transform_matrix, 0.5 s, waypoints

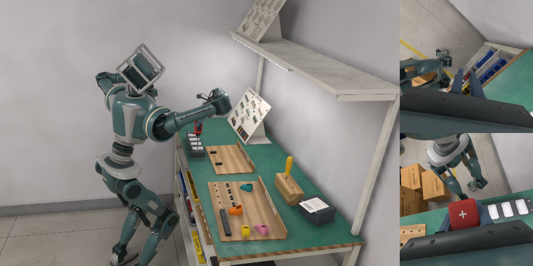R 335 -152 233, -50 28 -82, 49 87 0, 42. L 318 329 181, 0 0 -100, 100 -3 0, 16. Base. Camera -826 -1495 997, 60 68 -42, 76 -64 5
right matrix: -0.712 0.488 -0.504 0.335 0.401 0.873 0.279 -0.152 0.576 -0.004 -0.817 0.233; gripper: 0.042
left matrix: 0.031 1.000 0.000 0.318 1.000 -0.031 -0.004 0.329 -0.004 0.001 -1.000 0.181; gripper: 0.016
base: 0.000 0.000 0.000

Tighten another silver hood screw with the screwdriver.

right matrix: -0.710 0.495 -0.500 0.334 0.405 0.869 0.286 -0.151 0.576 0.001 -0.818 0.233; gripper: 0.032
left matrix: 0.030 1.000 0.000 0.318 1.000 -0.030 -0.004 0.329 -0.004 0.000 -1.000 0.181
